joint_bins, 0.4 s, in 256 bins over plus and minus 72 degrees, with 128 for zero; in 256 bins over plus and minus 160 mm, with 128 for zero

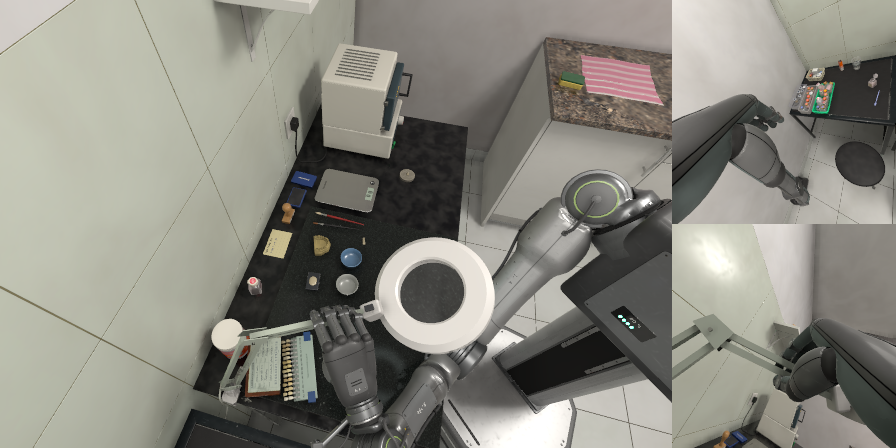R joints 43 -4 81 -115 -102 57, 646 -362 377, -11 -92 -37, -11 -36 93, 3, tips 18 42 147, 25 67 149, 5 60 148, -15 61 144, -34 72 131. L joints 21 140 119 126 -54 31, 448 408 623, 0 0 -100, -100 0 0, 114, tips 18 13 147, 25 -124 148, 5 -124 149, -15 -125 145, -33 -123 122. Torso joints 821. Camera 734 -150 1060, -28 -48 -83, -87 50 0

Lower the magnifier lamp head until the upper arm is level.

128 128 128 128 128 128 14 126 121 130 128 135 130 128 129 128 128 130 128 127 131 129 129 128 128 128 128 128 255 128 128 128 128 128 128 128 128 128 128 128 128 128 128 128 128
